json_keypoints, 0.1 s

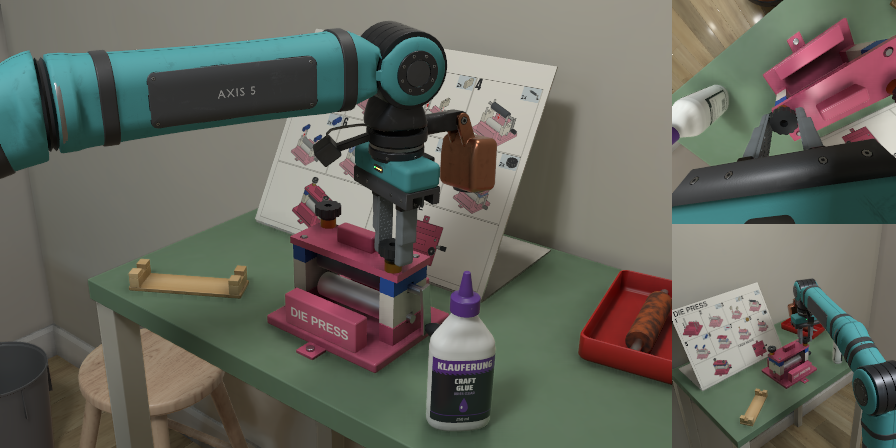R 567 -440 144, 0 0 -100, 56 83 0, 34. Camera -274 -767 578, 82 40 -41, 43 -90 -1
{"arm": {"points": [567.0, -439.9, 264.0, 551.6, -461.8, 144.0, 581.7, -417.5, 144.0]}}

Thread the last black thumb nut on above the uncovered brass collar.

{"arm": {"points": [566.8, -440.4, 263.6, 545.7, -446.8, 143.6, 587.2, -433.1, 143.5]}}
